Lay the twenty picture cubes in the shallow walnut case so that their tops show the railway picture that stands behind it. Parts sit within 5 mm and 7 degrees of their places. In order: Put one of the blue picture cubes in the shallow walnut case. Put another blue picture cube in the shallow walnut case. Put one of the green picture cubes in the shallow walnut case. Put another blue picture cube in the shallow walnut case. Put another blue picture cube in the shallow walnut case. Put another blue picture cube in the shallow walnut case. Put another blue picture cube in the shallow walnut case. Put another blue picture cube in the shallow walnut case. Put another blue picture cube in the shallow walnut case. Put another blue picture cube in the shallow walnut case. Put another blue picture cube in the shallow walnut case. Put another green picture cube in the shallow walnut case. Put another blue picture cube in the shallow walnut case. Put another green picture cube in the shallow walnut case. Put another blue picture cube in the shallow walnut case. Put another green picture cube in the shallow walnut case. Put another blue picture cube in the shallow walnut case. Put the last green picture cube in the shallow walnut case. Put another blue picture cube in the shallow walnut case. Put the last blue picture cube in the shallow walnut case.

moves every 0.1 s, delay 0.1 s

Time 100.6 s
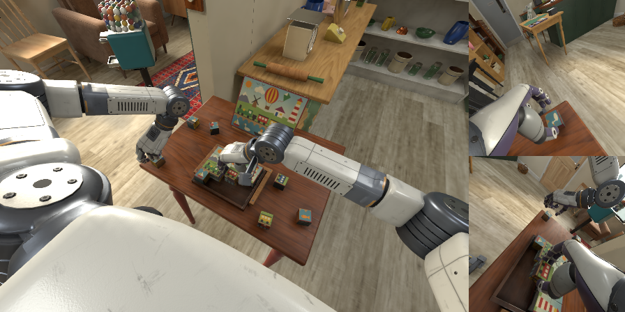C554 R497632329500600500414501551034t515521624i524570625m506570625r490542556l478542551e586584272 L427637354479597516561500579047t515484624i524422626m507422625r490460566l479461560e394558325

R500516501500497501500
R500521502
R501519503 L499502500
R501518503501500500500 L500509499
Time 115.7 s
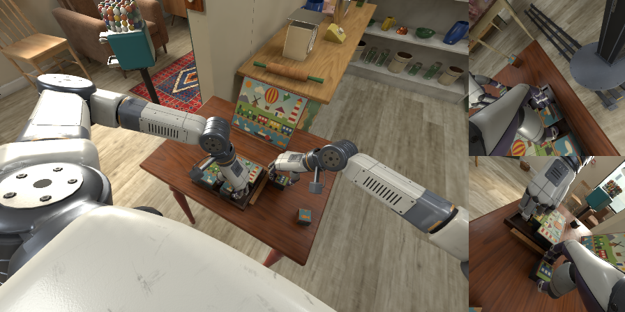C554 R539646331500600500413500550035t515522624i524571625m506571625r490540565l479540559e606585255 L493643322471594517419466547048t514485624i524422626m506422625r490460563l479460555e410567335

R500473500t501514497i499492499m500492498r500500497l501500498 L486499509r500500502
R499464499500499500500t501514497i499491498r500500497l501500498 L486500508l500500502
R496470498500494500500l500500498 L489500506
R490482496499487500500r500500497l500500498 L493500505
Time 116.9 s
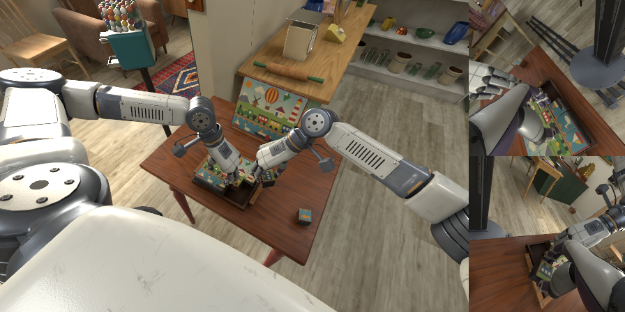C554 R523630325500600501403500477033t515522624i524570625m506570625r490541557l478542551e597579268 L487634332479597514420475555048t515485624i524422626m506422625r490460566l478461559e401561331

R475501491500467499500 L489491569499524499500
R475502490500467499500e464494521 L488494572499525499500
R475504490500467500500e463494519 L488499572499525499500
R477505491500468500500e463495517 L489504572499525499500
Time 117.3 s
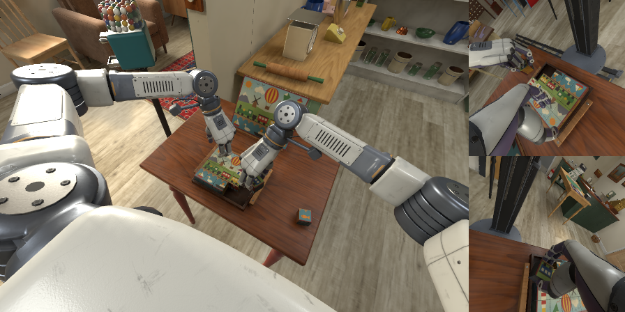C554 R514630321500600500421501438033t515522624i523570626m506570625r490542556l478542551e584578276 L483631358486597518440477577048t515485624i524422626m506422625r490460566l478461559e406561334

R480506492500474500500e467498513 L489509571499525500500
R485505494500480499500e474498509 L489512570500524500500
R491503496500488500500 L491512557500520500500
R495502497500493500500 L493511543500515500500
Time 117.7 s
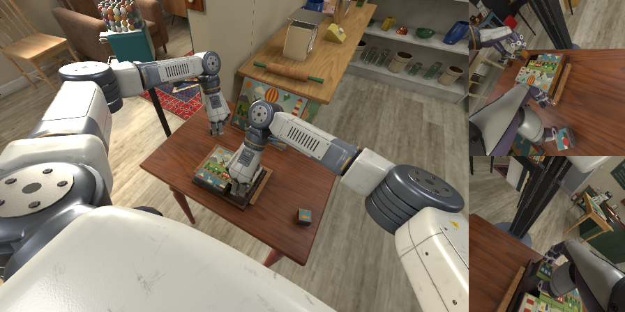C554 R507632318500600501443501418033t515522624i523570626m506570625r490542556l478542551e571577282 L479634382493598519463480591048t515485624i524422626m506422625r490460566l478461559e422564342

L496508526501510501500
L497505514
L499502506501503501500
L499501502501501501500
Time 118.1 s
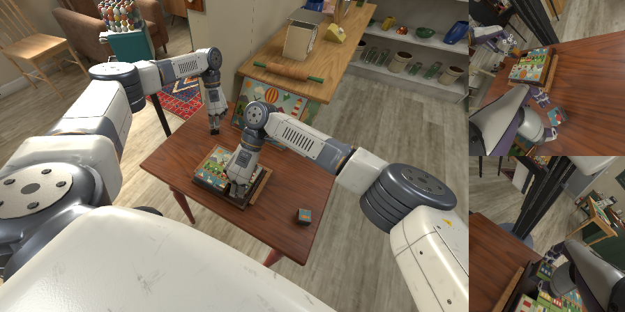C554 R506633318500600501449501414033t515522624i523570626m506570625r490542556l478542551e569576282 L477637394496598520477480595048t515485624i524422626m506422625r490460566l478461559e434566345

hold
hold
hold
R499502501
R498505501
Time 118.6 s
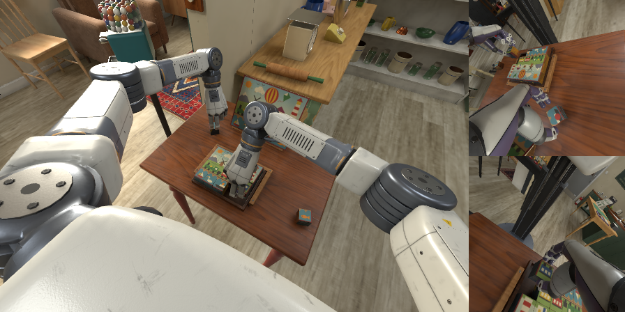C554 R506633318500600501449501414033t515522624i523570626m506570625r490542556l478542551e569576282 L477637395495598520478479595048t515485624i524422626m506422625r490460566l478461559e434566345

R497510501499500500500
R498514501
R498517502
R497517502
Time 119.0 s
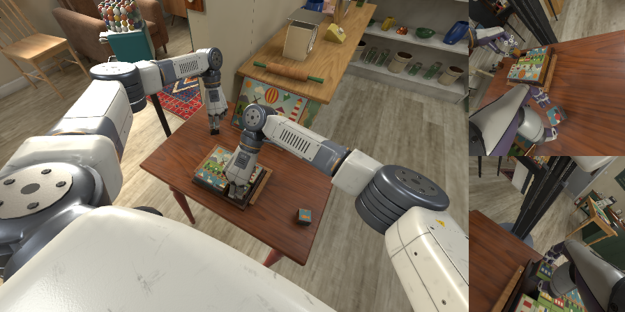C554 R505635318500600500449500414033t515522624i523570626m506570625r490542556l478542551e567578282 L477637395495598520478479595048t515485624i524422626m506422625r490460566l478461559e434566345

R497518502
R498517501 L500502500
R499514500 L500509500
R499509500t500511498i500494499m499495499r500501500 L500518500
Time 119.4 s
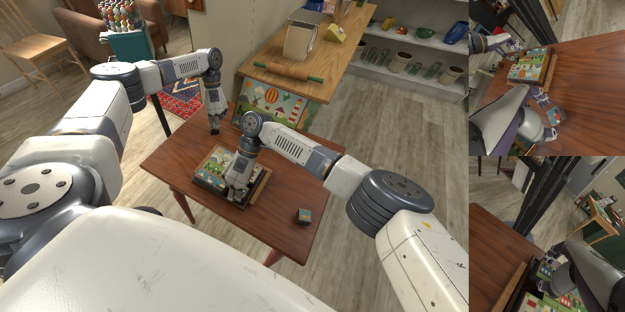C554 R504643319500600499449500414033t515522624i523570626m506570625r490542556l478542551e564581282 L477637395495598520478479595048t515485624i524422626m506422625r490460566l478461559e434566345

Rt500504500i500498500m500498500 L500522500
R499502501t500499500i500501500m500501500r500499500 L500521500t500495500i500506500m500505500e508505501
Rt500497500i499503500m500503500r500499500 L500515500e505503500
R500501500502500499500t500495500i500505500m500505500 L500510500t500495500i500506500m500505500
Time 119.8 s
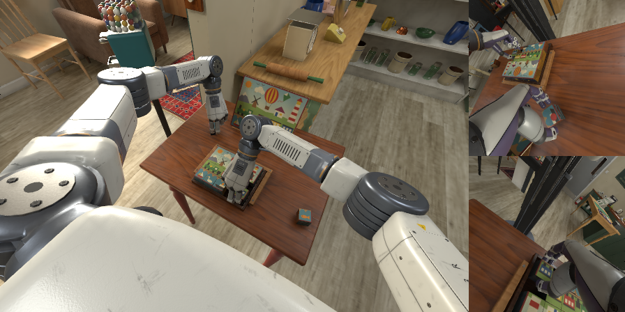C554 R504645319500600500449500414035t516521625i524571626m506571626r490543556l478542551e563582282 L477645395495598520478479595046t515484624i524423626m506423625r490460566l478461559e437569345

R499498498509500495500t499494500i500507500m500506500r500499504l500499503 L500505500t500496500i500505500m500505500
R499496496517500490500t500497500i500504500 Lt500501500i500502500m500502500
R499495495523500487500t500499500r500499507l501498506e519497497 Lt501495499i500503499
R500495496522500487500l500499503e513504495 Lt501488498i500505499m500503499r500500497l501500498
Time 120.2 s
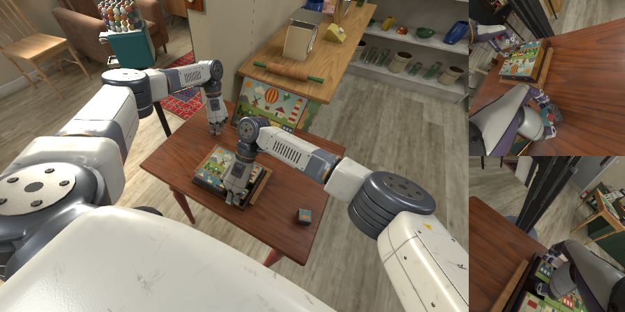C554 R504645319506599510449512415047t515516625i524578626m506578626r490541559l478541553e566581281 L477647395495598520478479595037t515481625i524429626m506429625r490460566l478461559e438570345

R503496504515500491500r500500504e506505496 L500495501t502484497i499506498m500505498
R506498511l500500502 L500488501t501486497i499507498r500500497l501500497
R509500515r500500502 L500474501t501486497i499509498m500508498r500500497
R508500514 L501465498l500500498
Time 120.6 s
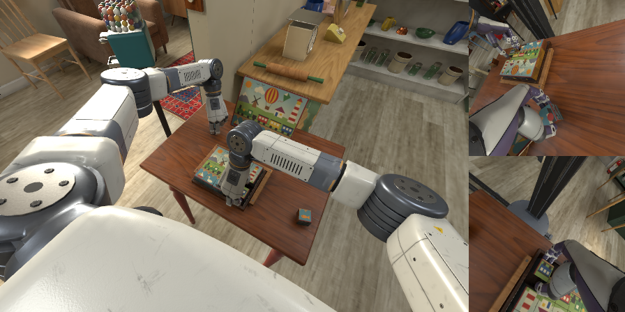C554 R505643320519593531452536420048t515516625i523578626m506578626r490540565l478539556e569581280 L477645395495598521478479595035t515478624i524429625m506428625r490460563l479460557e437569345

R506500511l500500502 L504468487500496500500r500500497l500500498
R504499507 L508479474499492500500l500500498
R502495502l501500501 L513487456499487500500r500500497l500499498
R500490499 L517487444499483499500e460492487
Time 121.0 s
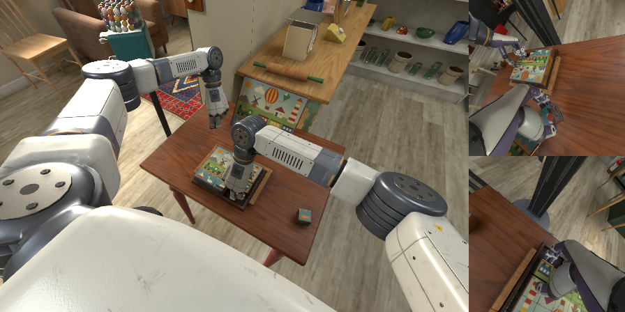C554 R508643325518593530452536420048t515516625i523578626m506578626r490540566l478539559e568581281 L479634391494598520474479594034t515478624i524429625m506429625r491460560l479460554e430565345

R499484498495500503500 L520488434499480499500r499499498l500499498e461491486
R500480498491500506500e501490504 L521489431498479499500
R510481495490498506500e510490501 L521494431498480499500
R523485490493496504500e522493496 L521497432498480499500r500499499l500499499
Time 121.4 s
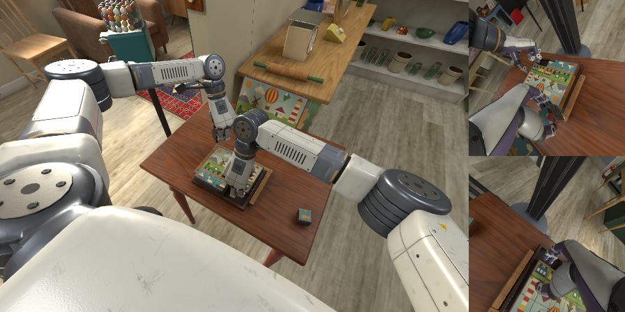C554 R508638324515596525451529418048t515516625i523578626m506578626r490540566l479539559e569579282 L486630368490598518452480586034t515478624i524429625m506429625r490459557l479459552e416562340

R540487481493492503500e536498488 L521500432499480499500
R551488474492490504500e545498483 L521502432499479499500
R559492470491488504500 L521506431499479499500r500498499
R561498469491488504500 L520509433498480498500
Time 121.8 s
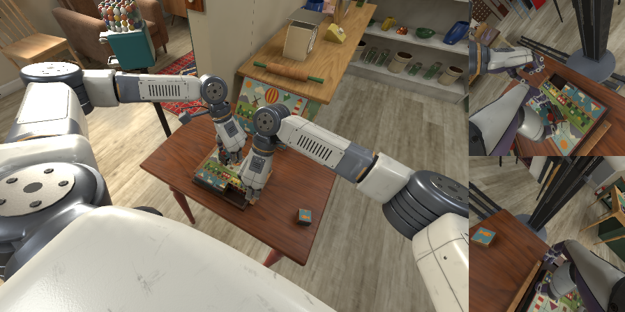C554 R520632317508598517457519412048t515516625i523578626m506578626r490540566l479539559e581577278 L493629342487598514432481570034t515478624i524429625m506429625r490458556l478458551e409561336

R561506469490487503500e543494476 L517509445499484498500
R557512471490488502500e537491477 L513507459499488499500
R548513476492490501500e528493481 L508505475499492499500
R536513482494493501500e520494486 L504503486
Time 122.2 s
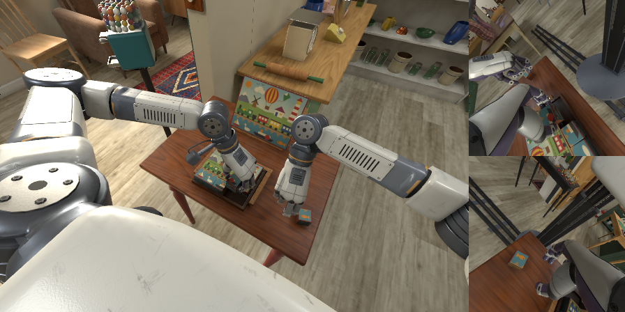C554 R542633306502600506472506404048t515516625i523578626m506578626r490540566l479539559e598575269 L500632320485598510418482554034t515478624i524429625m506429625r490457556l478458551e409564335

R521509489496496501500e511492494 L501502495500498500500
R511505494497498500500e506492498 L500500499500499500500
R504502498e502495500
Re500498501
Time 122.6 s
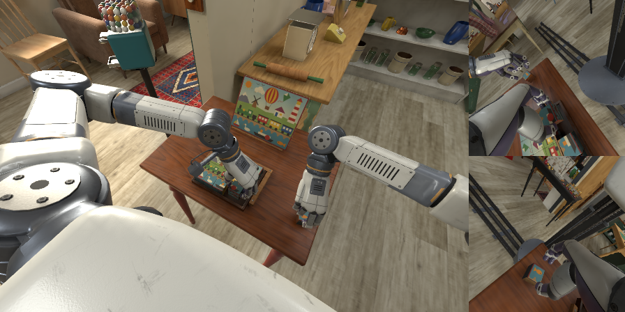C554 R552637300500600500478500402048t515516625i523578626m506578626r490540566l479539559e603573265 L501633316485598509415483550034t515478624i524429625m506429625r490457556l478458551e409565335

L500500500
hold
hold
L500509499
L500517499
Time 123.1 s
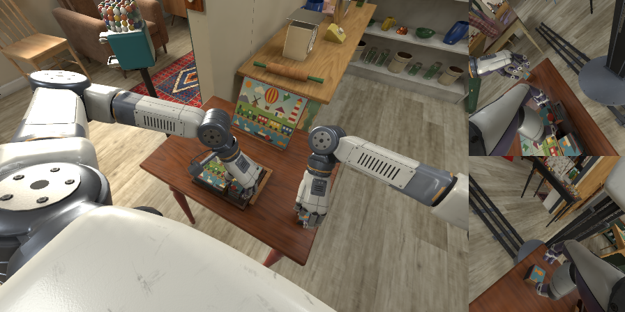C554 R552637300500600500478500402048t515516625i523578626m506578626r490540566l479539559e604572265 L501633316485599509415483550034t515478624i524429625m506429625r490457556l478458551e409565335

L501521501
L503519504
L502518504
L501517502
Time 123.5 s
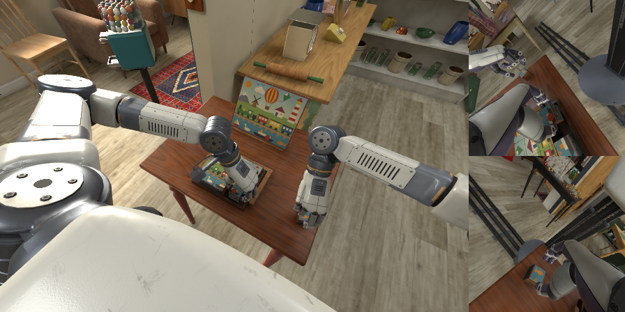C554 R552637300500600500478500402048t515516625i523578626m506578626r490540566l479539559e604572265 L501640317485599509415483550034t515478624i524429625m506429625r490457556l478458551e411568335

L500514501
R500501500 L500509500t501489498i499506499m500506498
R501506500 L500505500t500496500i500502500m500502500
R501511501 Lt500501500i500499500m500499500
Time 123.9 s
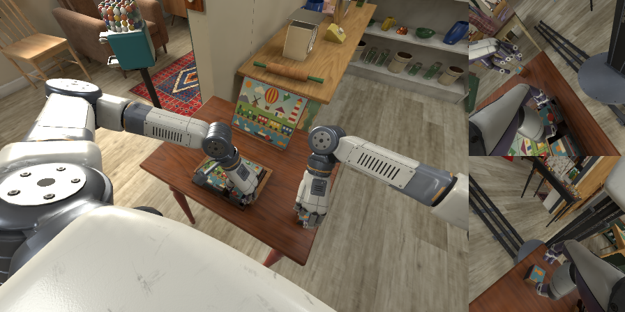C554 R552637300500600500478500402048t515516625i523578626m506578626r490540566l479539559e604572265 L501645317485599509415483550034t515479624i524429625m507429625r490457556l478458551e412570335

R501516500 Lt500503500i500497500m500497500
R500518500t500505500i500494500m500494500 L500500500500500501500t500505500i500495500m500495500
R500515500 L501498500503500505500t500505500i500494500m500494500r500502504l501502502
R500510500t500505500i500493500m500494500 L502495499505500509500t500502500i500496500l500501503
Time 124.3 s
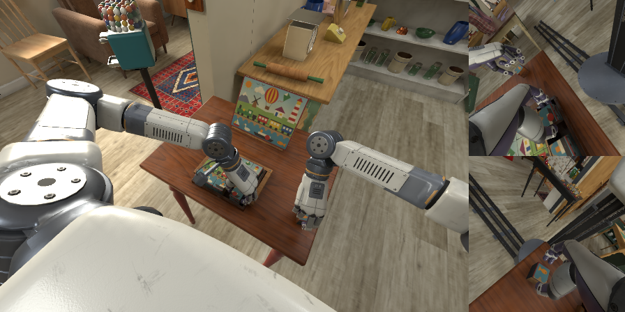C554 R553642300500600500478500402045t515517625i523577626m506577626r490540566l479539559e603575265 L501646317485599509415483550041t515482624i524426626m507426626r490457556l478458551e412570335

R500505500t500505500i500495500m500495500 L503493499507500512500m500498500r500502507l500502506
Rt500505500 L501493500507500512500r500500504
Rt500505499i500496499m500498499 L495495504505500508500r500500502l500500502
Rt500510498i500494498m500496498r500500497l500500498 L489498507r500500502l501500502
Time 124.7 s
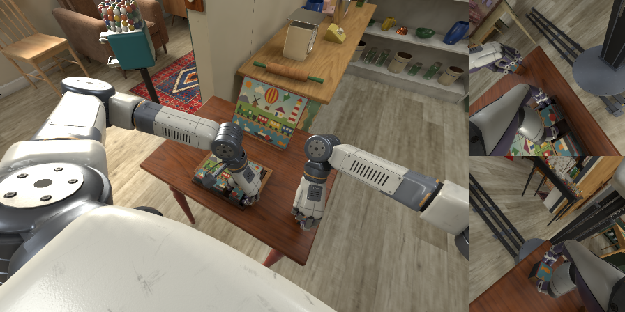C554 R553645300500600500478500402035t515521625i524571626m506571626r490540566l479539559e602576265 L501644318472595516419468548047t515484624i524422626m507422626r490459562l478461557e419571339

R500496501t501514496i499492497m500493497 L485499509e487491496
R500488500t501514497i499492498r500500497l500500497 L486500509r500500502l501501502
R500474500t501516497i499491499m499493498r500500497 L489500507r500500502
R498464500l501501498e507481501 L493500504500500501500l500500501
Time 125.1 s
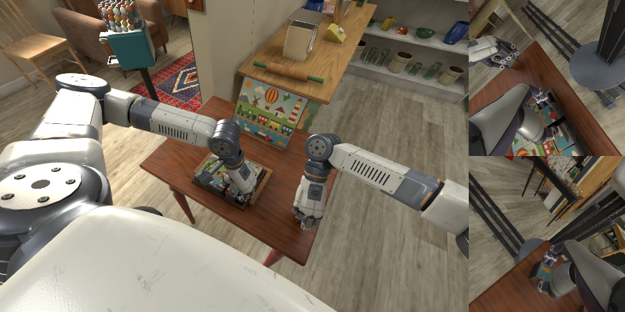C554 R553644300500600500478500402034t515521624i524570625m507570625r490540563l479539557e602575265 L498643320470594518419465548047t515484624i524422626m507422626r490459564l479461558e416568338

R489467503500502500500t502515497r500500497l501501498 L497496501r500501501
R476477507500504500500 L501491500500500500500
R459484512500507500500m500493498r499500497l500500498 L502484499497500495500
R446484516500510500500e469498524 L500479501494500490500
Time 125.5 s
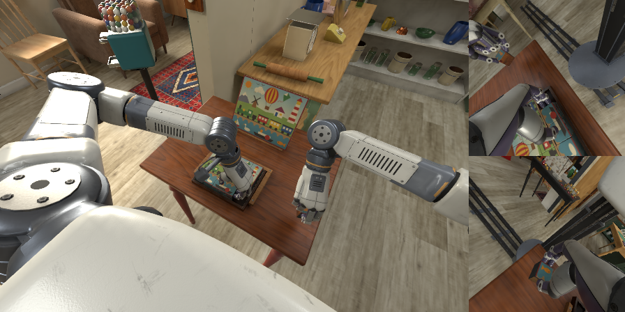C554 R549632301500600500476500403033t515522624i524569626m506570625r491540560l479540554e602570267 L495642322469593518420464548047t515484624i524422626m507422626r490460566l479461560e414567338

R438488518500512500500r500501498l500500498e462501526 L492479508495500490500
R434493519500512500500e458502525 L484481516496500493500
R435501518500512501500e456505522 L474481527497500495500
R438506518500512501500t501514497i499492498m500494499r499501499l500501499 L466478536497500495500
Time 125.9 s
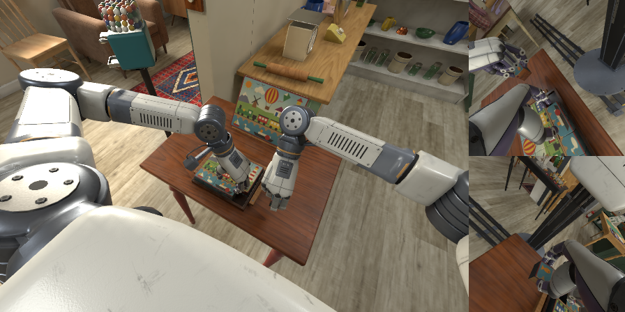C554 R527627308501600500463500407033t515522625i524569626m506570625r490541558l479540552e589570276 L493634324479597512417476550047t515484624i524422626m507422626r490460566l479461560e406563333

R448509515501510500500 L460477542496500494500
R460510511501508500500 L457480543496500494500
R476508507t501513497m500494498r500501499 L457484544496500494500
R488505504 L457489545496500494500
